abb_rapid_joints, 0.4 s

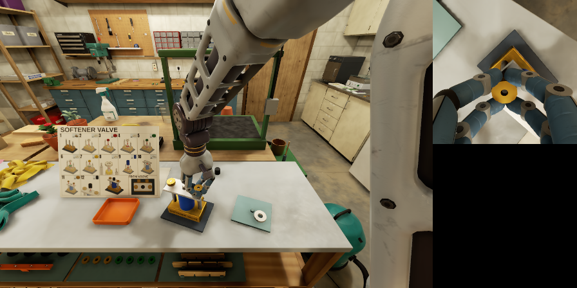R joints -33 15 119 0 45 -86, 644 249 154, 0 1 -100, -49 87 1, 1, tips 19 -10 146, 18 7 146, -18 8 146, -18 -8 146. Torso joints 439. Camera 288 190 551, 84 0 -54, 0 -100 0
MoveAbsJ [-33.4,15.3,118.8,0.4,45.5,-86.5], vmax, fine, tool0;
g_MoveTo 1.2;
Set_thumb [18.8,-9.7,146.2];
Set_index [18.4,7.5,146.0];
Set_middle [-18.4,8.3,146.2];
Set_ring [-18.4,-7.7,146.4];
Set_torso [439.4];

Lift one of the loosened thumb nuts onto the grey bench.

MoveAbsJ [-33.4,15.4,118.5,0.5,45.8,-141.5], vmax, fine, tool0;
g_MoveTo 0.0;
Set_thumb [18.6,-7.6,145.4];
Set_index [18.4,2.5,144.0];
Set_middle [-18.4,5.2,145.5];
Set_ring [-18.4,-3.5,144.8];
